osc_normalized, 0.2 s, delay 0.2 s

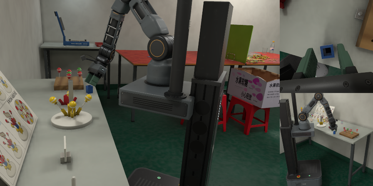R 452 19 61, 23 49 -84, 90 -44 -1, 44. Base. Camera -281 1031 394, 38 -88 -30, -91 -41 5

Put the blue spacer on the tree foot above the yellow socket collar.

[0.004, 0.001, -0.033, 0.000, 0.000, 0.000, 0.07, 0.000, 0.000, 0.000]
